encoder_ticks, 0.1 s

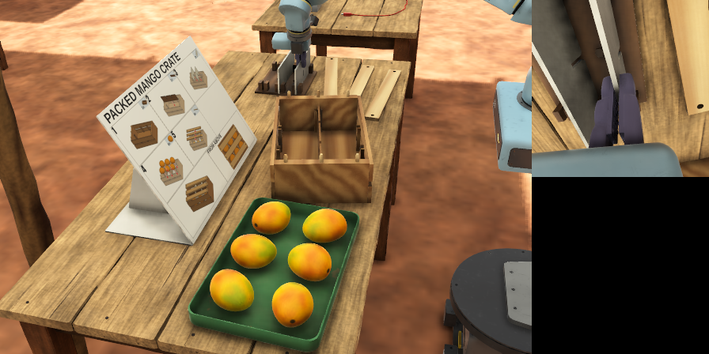R joints 18 63 16 63 -53 67 -99, 712 -169 77, 0 -25 -97, -100 0 0, 3. Torso joints 531. Camera 348 1374 708, 25 -80 -54, -96 -28 -4
2253,2765,2233,2768,1443,2811,922,3,531

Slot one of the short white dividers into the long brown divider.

2253,2744,2234,2767,1446,2833,905,0,531
